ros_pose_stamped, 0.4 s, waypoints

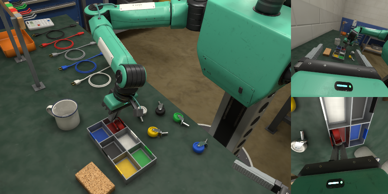R 528 -140 846, 23 -21 -95, 97 18 19, 7. L 517 294 1063, 27 -96 -7, -96 -28 4, 110. Camera 753 343 1455, -44 -58 -69, -83 56 5
right_pose: {position: {x: 0.5276, y: -0.1401, z: 0.8458}, orientation: {x: 0.642, y: 0.751, z: -0.007, w: 0.158}}
right_gripper: {position: 0.0069}
left_pose: {position: {x: 0.5172, y: 0.2942, z: 1.0630}, orientation: {x: 0.592, y: -0.430, z: 0.537, w: 0.420}}
left_gripper: {position: 0.1100}

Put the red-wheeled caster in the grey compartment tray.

right_pose: {position: {x: 0.5430, y: -0.1392, z: 0.8383}, orientation: {x: 0.681, y: 0.717, z: -0.011, w: 0.147}}
right_gripper: {position: 0.0001}
left_pose: {position: {x: 0.5177, y: 0.2941, z: 1.0626}, orientation: {x: 0.592, y: -0.430, z: 0.537, w: 0.420}}
